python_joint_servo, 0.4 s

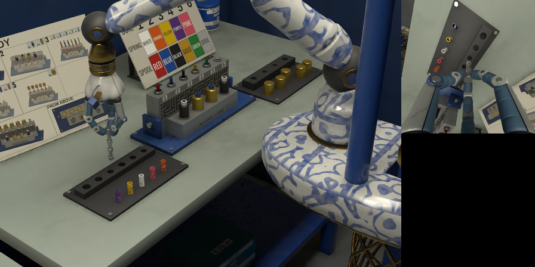R joints -43 42 -2 74 2 64 40, 475 372 146, -1 0 -100, 100 1 -1, 12, tips 0 -14 146, 13 7 146, -11 6 146. Torso joints 541. Base. Camera -531 1280 938, 54 -67 -52, -78 -62 -1
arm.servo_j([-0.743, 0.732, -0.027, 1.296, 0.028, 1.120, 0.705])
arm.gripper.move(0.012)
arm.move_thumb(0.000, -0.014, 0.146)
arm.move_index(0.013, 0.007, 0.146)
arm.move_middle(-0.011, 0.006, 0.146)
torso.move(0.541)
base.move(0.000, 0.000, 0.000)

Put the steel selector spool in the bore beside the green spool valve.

arm.servo_j([-0.668, 0.592, -0.034, 1.383, 0.027, 1.178, 0.624])
arm.gripper.move(0.000)
arm.move_thumb(0.000, -0.007, 0.142)
arm.move_index(0.002, 0.002, 0.141)
arm.move_middle(-0.001, 0.000, 0.140)
